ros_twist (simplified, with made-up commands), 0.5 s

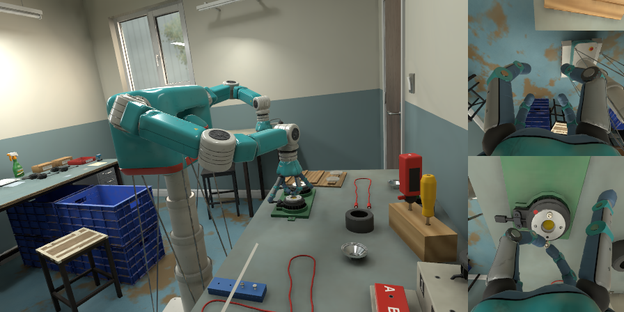R 482 -85 72, 0 -2 -100, 69 -72 1, 6, tips 0 -10 111, 90 0 114, 0 9 111, -90 0 114. L 310 401 152, -1 0 -100, 65 -76 -1, 64, tips 0 39 123, 39 0 123, 0 -38 123, -39 0 123. Base. Camera 605 -1033 453, -31 93 -23, 95 28 -13

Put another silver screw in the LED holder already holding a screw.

right_twist: {linear: {x: 0.002, y: -0.006, z: -0.021}, angular: {x: 0.06, y: 0.09, z: 0.00}}
right_gripper: {position: 0.004}
right_thumb: {thumb_x: 0.000, thumb_y: 0.000, thumb_z: 0.000}
right_index: {index_x: 0.000, index_y: 0.000, index_z: 0.000}
right_middle: {middle_x: 0.000, middle_y: 0.000, middle_z: 0.000}
right_ring: {ring_x: 0.000, ring_y: 0.000, ring_z: 0.000}
left_twist: {linear: {x: 0.001, y: 0.000, z: 0.000}, angular: {x: 0.00, y: 0.00, z: 0.00}}
left_gripper: {position: 0.064}
left_thumb: {thumb_x: 0.000, thumb_y: 0.000, thumb_z: 0.000}
left_index: {index_x: 0.000, index_y: 0.000, index_z: 0.000}
left_middle: {middle_x: 0.000, middle_y: 0.000, middle_z: 0.000}
left_ring: {ring_x: 0.000, ring_y: 0.000, ring_z: 0.000}
cmd_vel: {linear: {x: 0.000, y: 0.000}, angular: {z: 0.000}}
